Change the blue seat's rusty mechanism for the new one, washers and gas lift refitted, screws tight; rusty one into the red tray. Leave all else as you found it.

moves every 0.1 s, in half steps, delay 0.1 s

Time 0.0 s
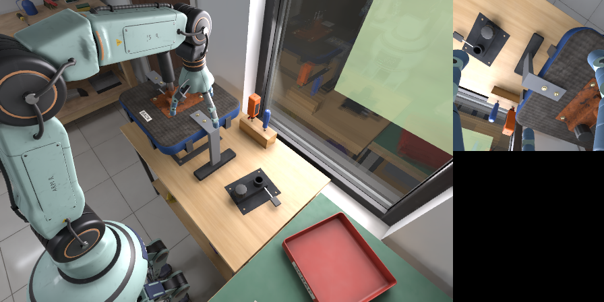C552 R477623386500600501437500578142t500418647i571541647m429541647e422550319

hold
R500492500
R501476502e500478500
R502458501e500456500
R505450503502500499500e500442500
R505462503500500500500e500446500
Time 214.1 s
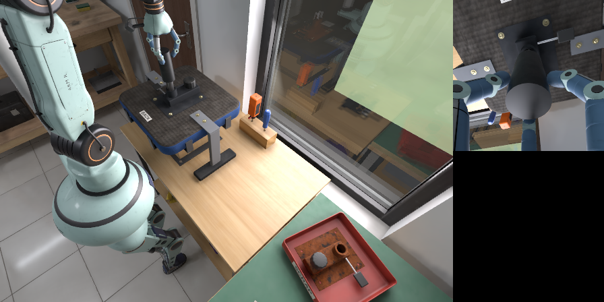C552 R441613448499600500508500600050t500466646i529517646m474516646e406535371

R499428467498486501500t500493500m491504500
R499446436498470501500
R498464411500460500500
R497476399500454500500
R497482395498452501500
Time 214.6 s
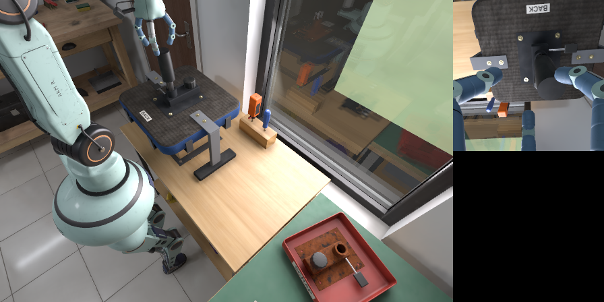C552 R441597433499600500484500599070t500457646i537522646m463521646e401534360

R499484401498454501500
R498486418498462501500
R498490440498470501500
R499496467
R501500489498496499500
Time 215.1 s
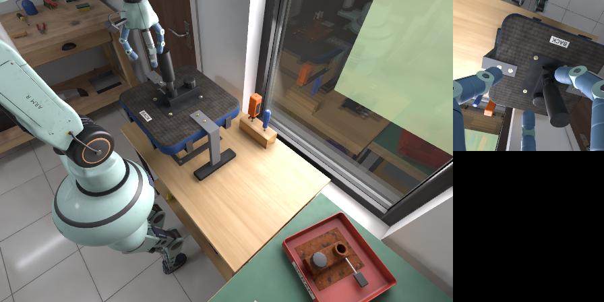C552 R440594411499600500451500587070t500457646i537522646m463521646e388535344

R502500499
hold
hold
hold
hold
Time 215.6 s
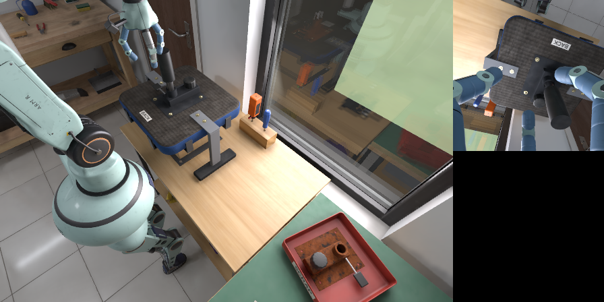C552 R440594411500600499450501587070t500457646i537522646m463521646e387535343

hold
hold
hold
hold
hold
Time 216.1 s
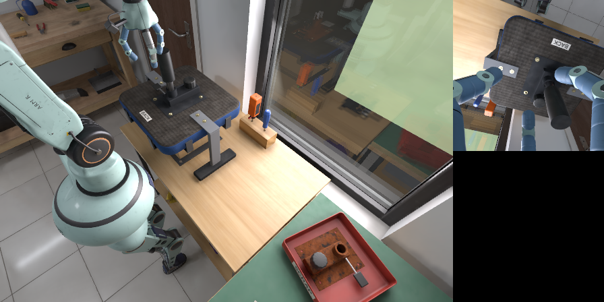C552 R440594411500600499450501587070t500457646i537522646m463521646e387535343

done
